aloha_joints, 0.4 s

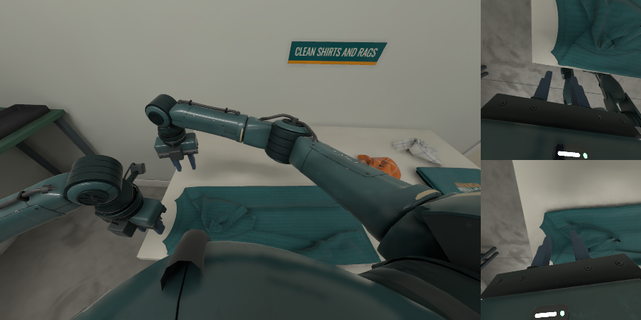R joints 76 -4 -75 63 68 -98 68, 503 68 974, 3 -2 -100, -8 -100 2, 37. L joints 60 48 -69 135 72 -102 59, 315 156 970, 4 0 -100, -38 -93 -1, 34. Torso joints 447. Base. Head -14 46. Camera 107 -20 1376, 68 -17 -72, -25 -97 0
[1.049, 0.830, -1.198, 2.355, 1.264, -1.783, 1.034, 0.31, 1.321, -0.070, -1.313, 1.105, 1.186, -1.703, 1.191, 0.33, 0.447, 0.000, 0.000, 0.000, -0.249, 0.800]

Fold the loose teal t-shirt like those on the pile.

[1.101, 0.812, -1.239, 2.329, 1.326, -1.778, 1.173, 0.31, 1.325, -0.186, -1.289, 0.953, 1.183, -1.684, 1.319, 0.33, 0.447, 0.000, 0.000, 0.000, -0.248, 0.800]
